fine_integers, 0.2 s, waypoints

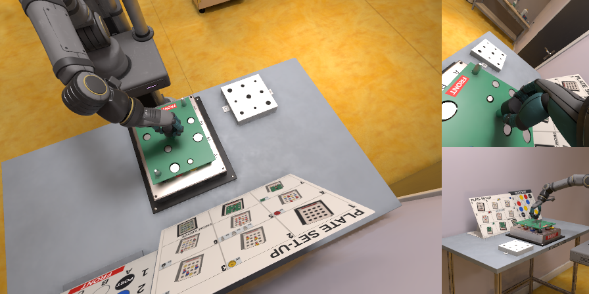R 489 125 137, 0 0 -100, 36 93 0, 23, tips 12 21 104, 17 59 106, 3 56 105. Base. Camera 786 159 660, -35 13 -93, 39 92 -1
48936,12519,13672,-5682,-30852,23,2345,1240,2128,10436,1744,5871,10550,298,5595,10514,0,0,0

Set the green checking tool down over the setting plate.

48939,12588,13128,-5680,-30857,38,879,1473,4817,9443,1683,3937,9897,417,4798,10148,13,-22,0
